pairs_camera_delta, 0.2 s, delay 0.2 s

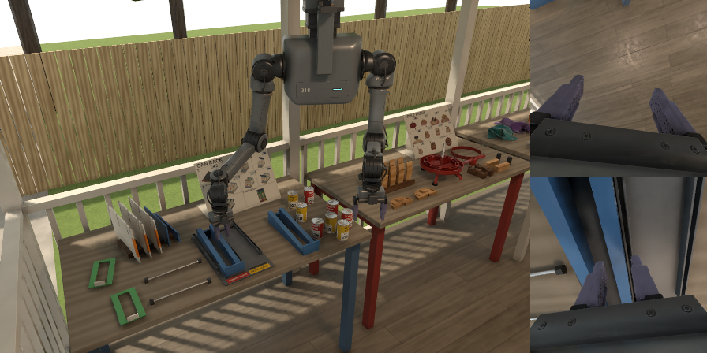R -186 257 1722, 3 90 44, 86 -25 45, 36. L 401 154 1522, 4 89 44, 100 -3 -3, 94. Base. Camera 1872, -4 -89 -44

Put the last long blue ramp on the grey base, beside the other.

R: position x=+24 y=-14 z=+4 rotation rx=+0.0 ry=-12.9 rz=-6.4 grip=+58 | L: position x=+0 y=+0 z=+0 | base forward=+0 left=+0 turn_left=+0.0
